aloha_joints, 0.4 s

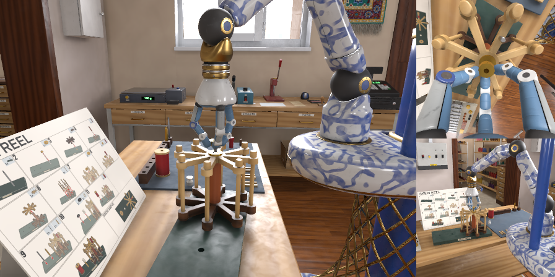R joints -25 27 12 97 -7 57 -128, 449 264 207, 0 -2 -100, -98 21 0, 15, tips 0 -18 145, 20 11 145, -5 2 144. Torso joints 583. Base. Camera 419 904 405, 7 -96 -28, -100 -7 0
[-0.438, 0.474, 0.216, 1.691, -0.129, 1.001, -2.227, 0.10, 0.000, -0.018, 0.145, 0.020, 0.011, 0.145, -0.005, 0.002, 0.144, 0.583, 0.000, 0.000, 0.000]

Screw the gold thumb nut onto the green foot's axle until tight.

[-0.434, 0.481, 0.215, 1.685, -0.129, 1.000, -2.232, 0.00, 0.000, -0.004, 0.138, 0.008, -0.003, 0.137, -0.001, 0.000, 0.142, 0.583, 0.000, 0.000, 0.000]
